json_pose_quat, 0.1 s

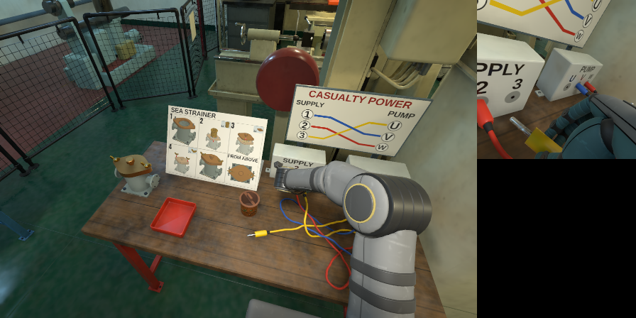R 567 70 108, 32 7 -95, 43 -90 8, 14, tips 14 23 104, 19 50 105, 4 50 105. Base. Camera 20 179 754, 70 17 -70, 24 -97 0
{"arm": {"position": [0.567, 0.070, 0.108], "rotation": [0.003, 0.960, 0.227, 0.164], "gripper": 0.014, "thumb": [0.014, 0.023, 0.104], "index": [0.019, 0.050, 0.105], "middle": [0.004, 0.050, 0.105]}, "base": [0.000, 0.000, 0.000]}

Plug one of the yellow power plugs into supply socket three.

{"arm": {"position": [0.582, 0.044, 0.098], "rotation": [0.003, 0.978, 0.122, 0.171], "gripper": 0.000, "thumb": [0.014, 0.042, 0.099], "index": [0.017, 0.039, 0.101], "middle": [0.004, 0.044, 0.102]}}
